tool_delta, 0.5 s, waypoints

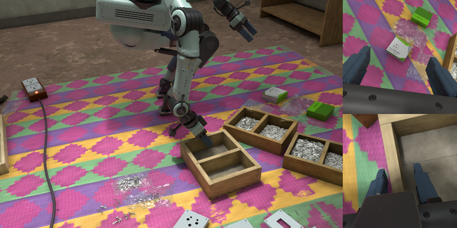R 84 772 1019, 47 87 16, 34 0 -94, 46. L 360 501 1491, 65 71 -28, -40 0 -92, 94. Camera 829, -4 53 85, 100 8 0

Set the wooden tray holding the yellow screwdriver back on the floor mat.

R542501412500500500548 L500500500500499500500
